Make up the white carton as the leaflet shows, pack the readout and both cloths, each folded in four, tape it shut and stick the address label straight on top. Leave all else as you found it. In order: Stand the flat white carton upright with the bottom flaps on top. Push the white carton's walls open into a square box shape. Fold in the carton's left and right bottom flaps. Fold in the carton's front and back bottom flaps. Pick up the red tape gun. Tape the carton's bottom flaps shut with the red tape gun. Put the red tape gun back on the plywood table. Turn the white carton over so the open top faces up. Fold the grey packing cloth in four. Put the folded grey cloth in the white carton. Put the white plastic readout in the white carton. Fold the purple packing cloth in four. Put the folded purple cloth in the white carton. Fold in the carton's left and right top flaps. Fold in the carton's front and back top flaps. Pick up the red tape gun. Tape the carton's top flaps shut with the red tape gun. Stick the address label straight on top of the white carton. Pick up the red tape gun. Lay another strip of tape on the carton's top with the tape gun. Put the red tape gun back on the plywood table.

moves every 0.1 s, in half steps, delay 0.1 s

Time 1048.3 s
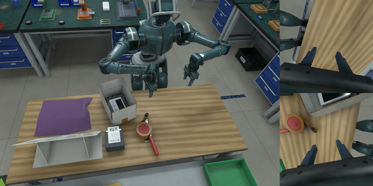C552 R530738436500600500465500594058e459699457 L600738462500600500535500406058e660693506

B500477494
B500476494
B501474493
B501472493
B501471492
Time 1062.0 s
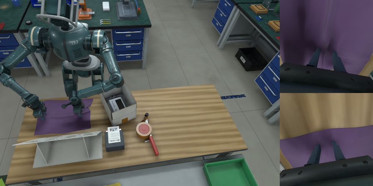C552 R345793416500600499485501599035e286723461 L408794426500600500485500599035e477722448

hold
L500504500500500500496
R496504501502502499497
L498504501
hold
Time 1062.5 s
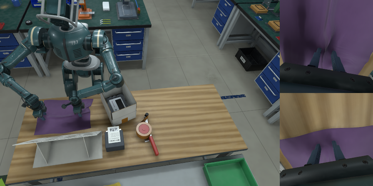C552 R345793416501600499486501599033e285722461 L408794426500600499485501599031e477722448

R498504501501500502500
R498504501501500502496 L500504500500500500496
hold
hold
hold
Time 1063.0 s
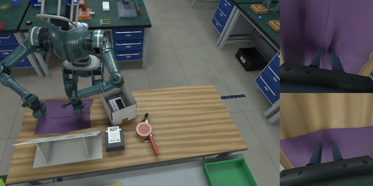C552 R344793416500600499486501599028e285722461 L408794426500600499485501599027e477722448

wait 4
R497502503503500501521
R496502508
R498502507500500500500
R498504505
R498502505
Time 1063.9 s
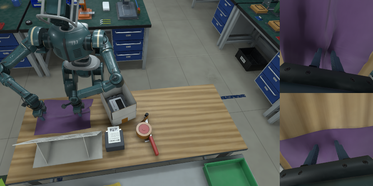C552 R344793417500600500486500599049e285722461 L408794426500600499485501599027e477722448

R498502507
R500502506
R500502506
R499504504498500501500
R499504503496500499500
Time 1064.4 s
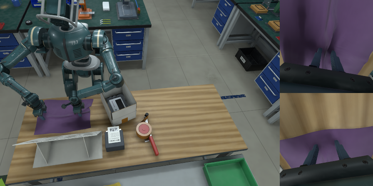C552 R344793419500600499486501599049e284722462 L408794426500600499485501599027e477722448

hold
hold
hold
hold
R499504498500500500494
hold
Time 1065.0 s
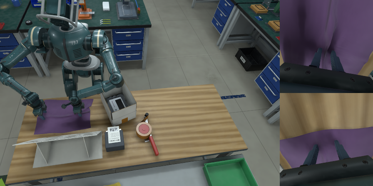C552 R344793419501600498486502599049e283722463 L408794426500600499485501599027e477722448

hold
hold
R499504498500500500497
R497504499
hold
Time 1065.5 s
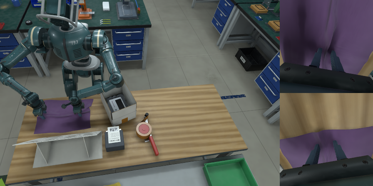C552 R344793419501600498486502599040e283722463 L408794426500600499485501599027e477722448

hold
R499504498500500500495
hold
R499504498
hold
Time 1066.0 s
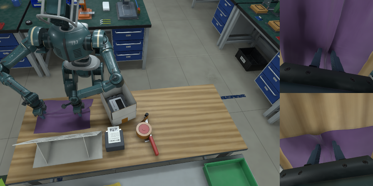C552 R344793419501600498486502599035e283722463 L408794426500600499485501599027e477722448

R497504499498500501496
hold
hold
R497504499501500502495
hold
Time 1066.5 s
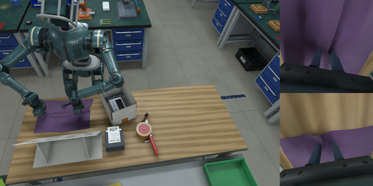C552 R343793419501600497486503599027e283722463 L408794426500600499485501599027e477722448

hold
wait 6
R499504498500500500496 L500504500502500499495
hold
R497504499
L500504500
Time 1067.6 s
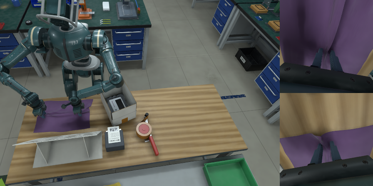C552 R343793419500600498486502599023e283722463 L408794426500600500485500599022e477722448

hold
R497504499500500500495 L500504500500500500496
hold
L500504500
hold
R498504501500500500496 L500504500500500500496
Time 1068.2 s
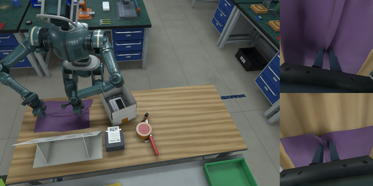C552 R343793419501600497486503599018e283722463 L407794426500600500485500599018e477722448

hold
L500504500
R497504499501500502493 L498504501500500500493
R497504499501500502493 L498504501500500500493
L500504500500500500495
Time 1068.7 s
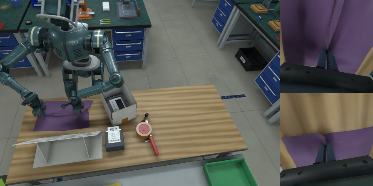C552 R343793419500600497486503599005e283722463 L407794426500600499485501599006e476722448

R499504498500500500495
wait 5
R497504499 L499504498
hold
hold
hold
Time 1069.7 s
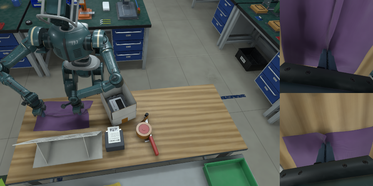C552 R343793419501600497486503599002e283722463 L407794426500600499485501599002e476722448

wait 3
R497502499 L500502500
R497500499 L500498500
R497496499 L499496498
R499492498 L501492497
R502482499 L502482499
R500472500 L500472500
R500466500 L500468500
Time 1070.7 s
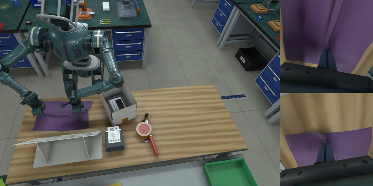C552 R343791419500600497486503599002e282721463 L407791425500600499485501599002e477721448

R500466500 L500466500
R499466498 L500466500
R499468498 L500470500
R500482500 L500482500502500499500
hold
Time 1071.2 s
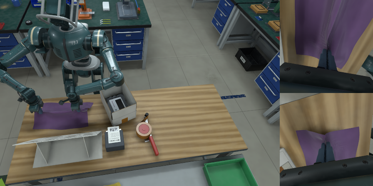C552 R342782419500600497486503599002e281718463 L407782425500600499485501599002e478716447

R500500500
hold
hold
R501482496 L499484498
R500466494502502499500e500480494 L501466496500502500500e503476497
R500460494 L502458495
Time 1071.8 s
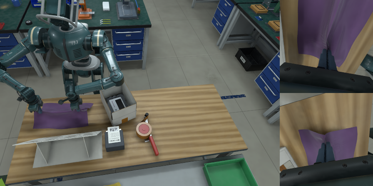C552 R342779418500600497486503599002e281717463 L407780425500600500486500599002e478715447

R500460494503502501500 L501460496500502500500
R502460493 L500460494
R502462493502502499500 L502460493500502500500
R500460494 L500460494500502500500
R499460492503502501500 L500462494500502500500
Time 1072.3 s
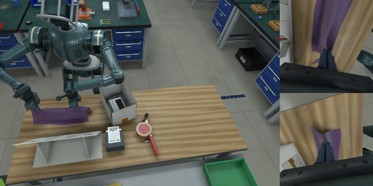C552 R343768416501600499488501599002e281712461 L407768423500600500488500599002e479709446

R500464487 L502466489
R502472482500500500500 L502470482
R501472478 L502472480
R502474480 L500474481
R502472480 L500472481
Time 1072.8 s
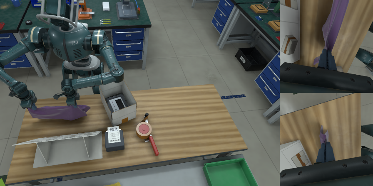C552 R343759412500600500488500599002e283708459 L407759420500600500488500599002e478705445

R502472480 L502472480
R502472480 L502472480
R502474482 L502474480
R500484489 L500484489
hold
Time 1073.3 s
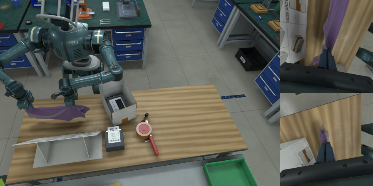C552 R343751407500600500488500599002e286705456 L408752414500600500488500599002e477701444

L500500500
hold
hold
hold
hold
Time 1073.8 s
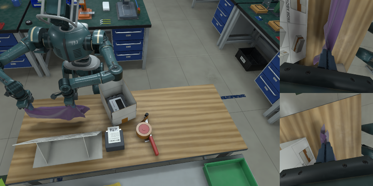C552 R343751407500600500488500599002e286705456 L408752414500600500488500599002e476701444

hold
hold
R499512498 L499510498
R499522498 L501522497
R501526497e502506499 L501526497
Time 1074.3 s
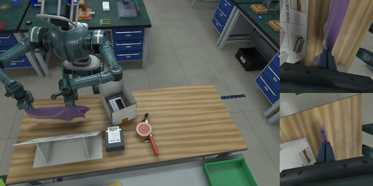C552 R343753407500600500488500599002e286705456 L408753414500600500488500599002e476701444

R501524497e500500500 L501526497
R500522506e495504504 L498524507
R497522516 L497522516
R498522520 L498522520
R497522522 L499524522
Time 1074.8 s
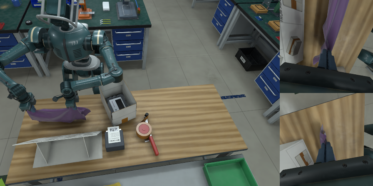C552 R343759409500600500488500599002e285707457 L407760416500600500488500599002e477704445

R499524526497500499500 L499524526498502501500
R497528529494500500500 L497526529494502500500
R498528530494500500500 L498528530493500498500
R498528530493500498500 L498528530493500498500
R498528530493500498500 L498528530494500500500
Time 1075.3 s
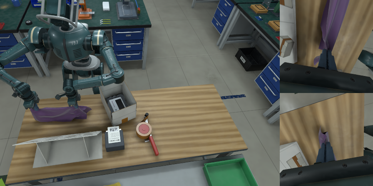C552 R343767416501600495488505599002e281710461 L407768423501600495489505599002e479708446

R498528530493500498500 L498528530494500500500
R497528529491500499500 L497528529491500499500
R497528529492500501500 L497528529491500499500
R499528528494500500500 L497528529493500498500
R499528528493500498500 L499528528493500498500
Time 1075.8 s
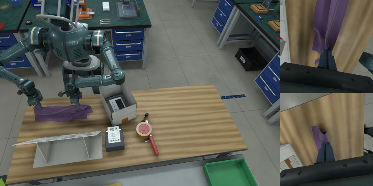C552 R342775424501599488488512599002e276714467 L406775432501599488489512599002e480712447

R497528529491500499500 L497528529492500501500e496510501
R497528529491500499500 L497528529492500501500
R497526529493500498500 L497528529493500498500
R497526527493500498500 L499526526493500498500
R497524522494500500500 L500522523494500500500
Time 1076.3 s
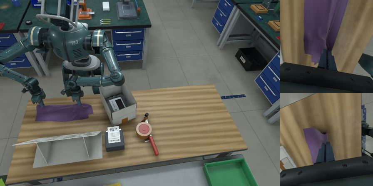C552 R341782432503598481489519597002e272717473 L406783439502598481489519597002e478716447

R498518520494500500500 L499518522494500500500
R500516519496500499500 L498516518496500499500
R498516520496500499500 L498516518496500499500
R498516518496500499500 L498516520496500499500
R500514517496500499500 L500516519496500499500
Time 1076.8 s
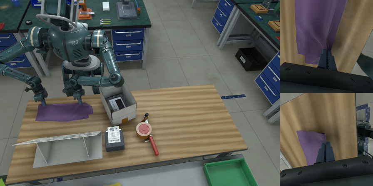C552 R341788438503597476489524596002e270720477 L405788445502597476489524596002e477720447

R500514519 L500514517
R498512518 L500512517
R497510516 L498510518
R499508515 L497508516
R500504511 L499504509
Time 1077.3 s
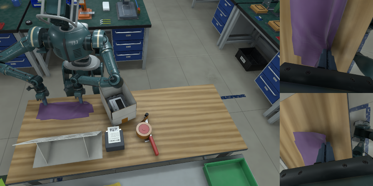C552 R340791442503597475489526596002e269721479 L405792450503597474489526596002e475723448

L501502502
hold
hold
R505500502 L505500507502498499500
R510500505503498501500 L510500511
R513502506504496501500 L512500515504498501500
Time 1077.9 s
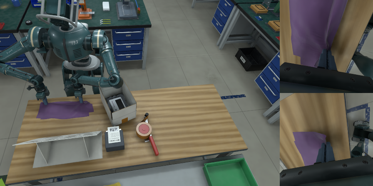C552 R341791443503597475489526596002e269722480 L405792451503597475488525596002e475724448

R513500506504496501500 L512500515504496501500
R511500507504496501500 L512500515504496501500
R511500507504496501500 L512500515504496501500
R511500507504498501500 L512500515504496501500
R513500506504498501500 L511500513504498501500
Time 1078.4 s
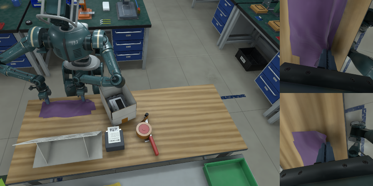C552 R344791445503598479485521597002e271723477 L408792455503598479485521597002e478725450

R513500506504496501500 L511500513504498501500
R511500507504496501500 L509500514504496501500
R506500504 L505500509
L503500503502500499500
hold
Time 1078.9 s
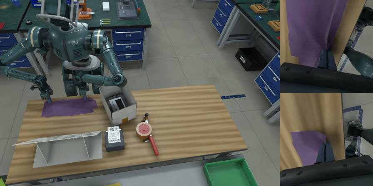C552 R347791447503598483483518597002e273724474 L411792459503598483483518597002e481725451

hold
R498480488503500501500 L497480486502500499500
R494462477504502501500e500472487 L497460473504500501500
R494456472506502500500 L498454469505502502500
R494454472506502500500 L496454470505502502500
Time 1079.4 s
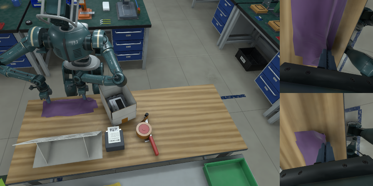C552 R346787445503599484483516597002e273721473 L411788456503599485483515597002e482722450

R495454474505500502500 L496456472504500501500e504464492
R493456473505500502500 L496456470506500500500
R493456473506502500500 L498454469506502500500
R494456470506502500500 L498454469504502501500
R496454465505502502500 L497456463504502501500
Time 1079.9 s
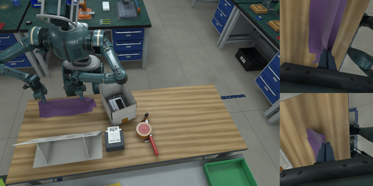C552 R345775437502599490484510598002e273714470 L410775448502600490484510598002e483713449

R497458461 L498460458504502501500
R496460457504500501500 L499460456504500501500
R495458455504500501500 L497458455504500501500
R496458457504502501500 L497458455
R496458457504502501500 L499458454504502501500
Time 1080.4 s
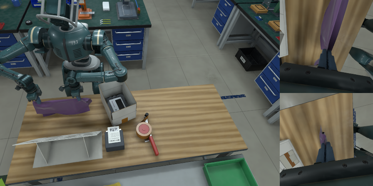C552 R344762426501600494485506599002e277709465 L409763436500600495485505599002e483706448

R495458455505500502500 L499458454504502501500
R495458455 L499458454504500501500
R496458457503502501500 L497458456504500499500
R495462461504502501500 L498460458504500499500
R496476476 L499476473
